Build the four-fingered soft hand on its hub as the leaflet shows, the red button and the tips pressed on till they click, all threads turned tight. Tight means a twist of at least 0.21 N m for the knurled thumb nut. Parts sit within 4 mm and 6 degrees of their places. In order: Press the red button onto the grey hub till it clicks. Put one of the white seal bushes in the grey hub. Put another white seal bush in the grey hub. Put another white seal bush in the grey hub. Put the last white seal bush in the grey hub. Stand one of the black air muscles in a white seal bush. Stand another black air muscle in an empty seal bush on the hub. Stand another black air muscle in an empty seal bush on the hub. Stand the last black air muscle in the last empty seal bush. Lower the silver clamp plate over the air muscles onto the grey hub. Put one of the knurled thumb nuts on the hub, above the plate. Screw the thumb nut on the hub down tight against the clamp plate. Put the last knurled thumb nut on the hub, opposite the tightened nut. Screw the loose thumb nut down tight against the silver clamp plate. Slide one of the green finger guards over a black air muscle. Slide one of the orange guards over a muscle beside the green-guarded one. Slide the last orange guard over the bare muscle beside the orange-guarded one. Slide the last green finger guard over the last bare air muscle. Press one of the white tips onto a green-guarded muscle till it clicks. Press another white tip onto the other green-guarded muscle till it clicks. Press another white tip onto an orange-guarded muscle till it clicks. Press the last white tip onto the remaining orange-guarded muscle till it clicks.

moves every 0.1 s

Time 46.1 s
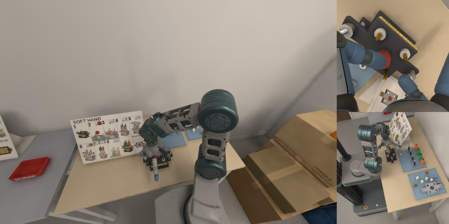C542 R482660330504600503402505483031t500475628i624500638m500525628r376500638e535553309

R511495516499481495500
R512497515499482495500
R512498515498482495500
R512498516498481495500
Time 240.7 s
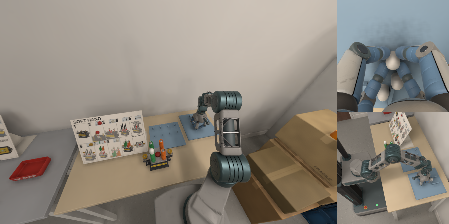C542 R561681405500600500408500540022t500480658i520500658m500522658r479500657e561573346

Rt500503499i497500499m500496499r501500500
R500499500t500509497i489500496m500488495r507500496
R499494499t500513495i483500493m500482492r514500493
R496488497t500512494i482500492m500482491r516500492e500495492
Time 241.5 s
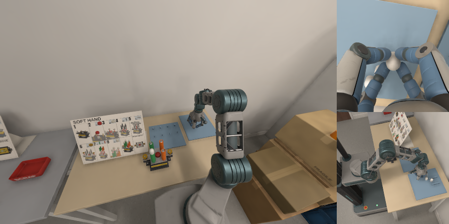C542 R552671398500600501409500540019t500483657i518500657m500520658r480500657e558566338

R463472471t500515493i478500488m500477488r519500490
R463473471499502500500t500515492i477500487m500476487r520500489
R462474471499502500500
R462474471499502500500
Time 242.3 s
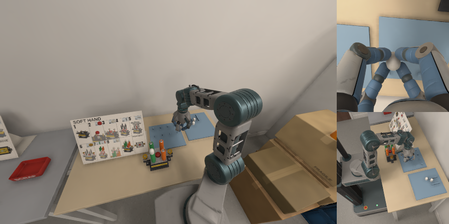C542 R519647372500600501411499546018t500483657i518500657m500520658r481500656e551554314

R462474471498502500500
R461474471498502500500
R461474472499502500500
R461475471m499476487
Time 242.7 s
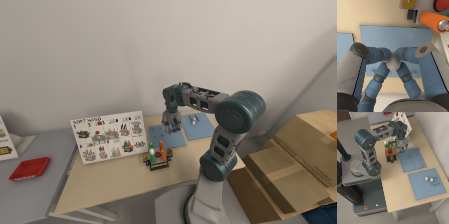C542 R503635359500600501413500549018t500483657i518500657m500520658r481500656e549552307

R461476470499502500500m499475486
R460477470m499475486r519501490
R460480470499502501500m499475486
R460486470499502501500m499475486
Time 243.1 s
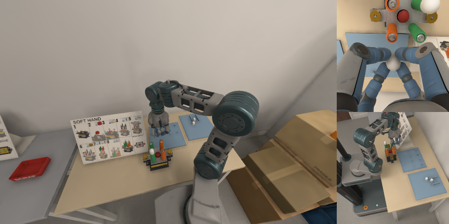C542 R486626346500600500414500552018t500483657i518500657m500520658r481500656e546552305

R464499473500502500500m499475486r519501490
R470511477m498475486r519501490
R482516486m498475486r519501490
R493514495499500501500m498475486r519501490
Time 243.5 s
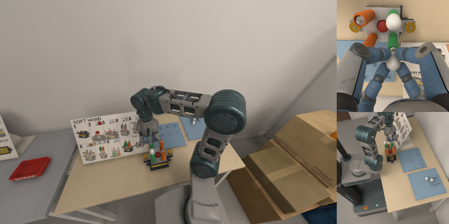C542 R476630338501600501415500553018t500483657i518500657m500520658r481500656e540552307

R500509499i477501486m498475486r519501490
Ri477501486m498475486r519501490
Ri477501486m498475486r519501490
Ri477501487m498475486r519501490
R500500501i477501487m498475486r519501490
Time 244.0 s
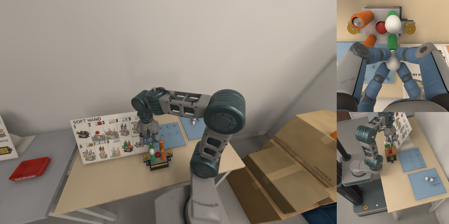C542 R476632338500600500415500553018t500483657i518500657m500520658r481500657e539552307

R500502501m498475486r519501490
R500504502i477501486m498475486r518501490
R500506501i477501487m498475486r518501491
R500507500i477501487m498475486r518501491
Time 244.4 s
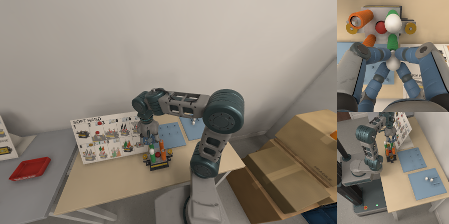C542 R475634339500600500415500553018t500483657i518500657m500520658r481500657e538552307

R500508500i477501487m498475486r518501491
R500508500i477501487m498475486r518501491
R501510500i477501487m497475486r518501491
R501511500t499515492i477501487m497475486r518501491
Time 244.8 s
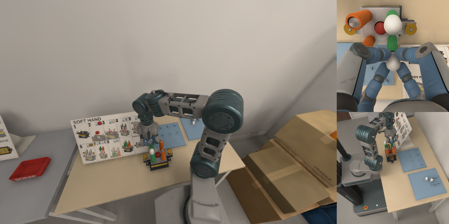C542 R475636339499600500415499553018t500483657i518500657m500520657r481500657e538552308

Rt499515492i477501486m497475486r518501490
Ri478500487m500476487r520500489
R500502500
R500498500
R500498500
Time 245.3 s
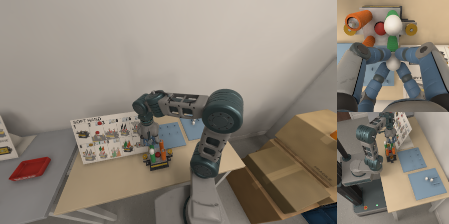C542 R476636339500600500415500553018t500483657i518500657m500520658r481500656e538552307

hold
R500498500
hold
Rt500512494i483500491m500482491r515500492
Rt500504498i494500497m500494497r505500497
R500497500t500499500i501500500m500501500r499500500
Rt500497500i503500500m500503500r497500500
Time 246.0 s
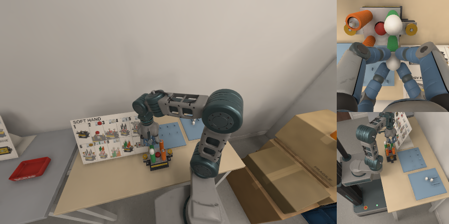C542 R476636339500600500415500553021t500482657i519500657m500521658r479500657e538552307

R500496500t500495500i505500500m500505500r495500500
R501491500t500490500i509500500m500508499r491500500
R501485501t500492500i507500500m500505500r494500501
R504475503500501500500t500495500r497500501
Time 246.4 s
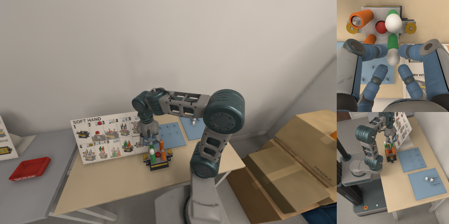C542 R476633339500600500415500553033t500475657i525500657m500527658r474500657e539552307

R509470508500502500500
R520479518500503500500e512500500
R530494528500505500500
R537507534500506500500
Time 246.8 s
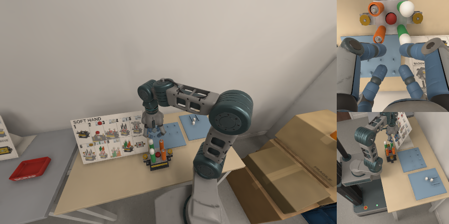C542 R483624346499600500418499557038t500472657i528500657m500528658r472500658e544552306

R538514536500506499500
R538518537500506499500
R539519537501506500500
R538521536501506500500
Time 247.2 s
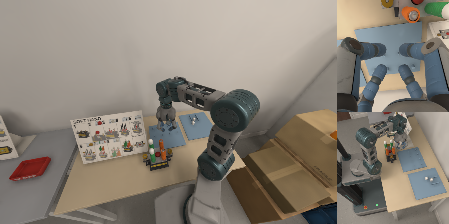C542 R499631362500600499423500564038t500472657i528500657m500528658r472500658e547552308

R537522536501507500500
R536523536501507500500
R537523536501507500500
R537523536501507499500
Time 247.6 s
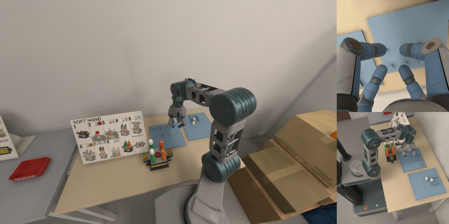C542 R515640377499600499430500571038t500472657i528500657m500528658r472500658e547554316

R536524536501506499500
R536524536501506500500
R537523536501507500500
R537523536501507500500
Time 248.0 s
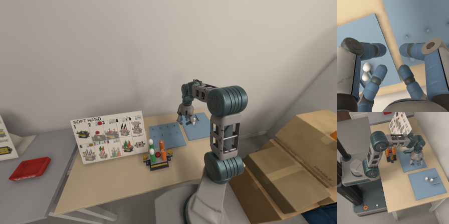C542 R529649390500600499436500577038t500472657i528500657m500528658r472500658e549558328

R536524536501506500500
R536524536501506500500
R535524536501507499500
R531525533501506499500e511525529
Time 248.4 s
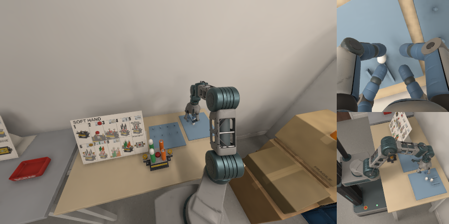C542 R546661408499600499444500583038t500472657i528500657m500528658r472500658e553567342

R526525528501505500500
R518521518501503500500
R508515509
R500508503
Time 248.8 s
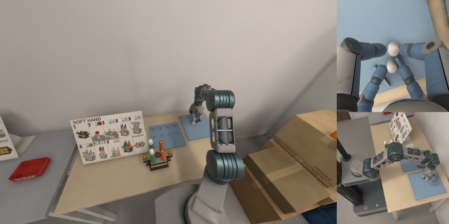C542 R554670416499600499448500586038t500472657i528500657m500528658r472500658e556575350

hold
hold
hold
hold
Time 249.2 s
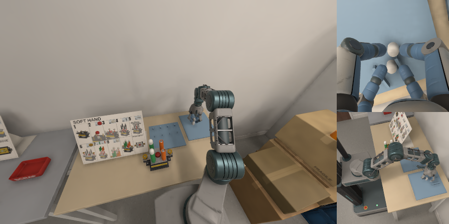C542 R554670416500600500448500586038t500472657i528500657m500528658r472500658e556575350

Rt500486500m500510499
Rt500485500
Rm500510500
Rm500509500
